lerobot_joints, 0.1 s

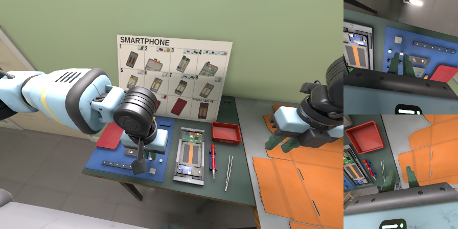R joints 149 55 -111 123 -78 82 66, 436 -242 118, 1 0 -100, -1 -100 0, 30. L joints 123 34 -95 126 86 -86 90, 393 107 40, 1 0 -100, 3 100 0, 12. Torso joints 307. Base. Head 9 49. Camera 222 12 442, 65 10 -75, 15 -99 0
{"right_j1.pos": 149.0, "right_j2.pos": 54.7, "right_j3.pos": -111.0, "right_j4.pos": 123.2, "right_j5.pos": -78.0, "right_j6.pos": 82.1, "right_j7.pos": 65.9, "right_grip.pos": 27, "left_j1.pos": 122.7, "left_j2.pos": 34.3, "left_j3.pos": -94.9, "left_j4.pos": 126.1, "left_j5.pos": 86.0, "left_j6.pos": -85.8, "left_j7.pos": 90.0, "left_grip.pos": 11, "t1.pos": 307.0, "forward.pos": 0.0, "left.pos": 0.0, "turn_left.pos": 0.0, "pan.pos": 8.7, "tilt.pos": 48.6}

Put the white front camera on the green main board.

{"right_j1.pos": 149.0, "right_j2.pos": 54.6, "right_j3.pos": -111.0, "right_j4.pos": 123.2, "right_j5.pos": -78.0, "right_j6.pos": 82.1, "right_j7.pos": 65.9, "right_grip.pos": 27, "left_j1.pos": 121.9, "left_j2.pos": 34.6, "left_j3.pos": -95.4, "left_j4.pos": 126.2, "left_j5.pos": 85.4, "left_j6.pos": -85.6, "left_j7.pos": 90.3, "left_grip.pos": 11, "t1.pos": 307.0, "forward.pos": -0.1, "left.pos": 0.0, "turn_left.pos": 0.0, "pan.pos": 8.8, "tilt.pos": 48.6}
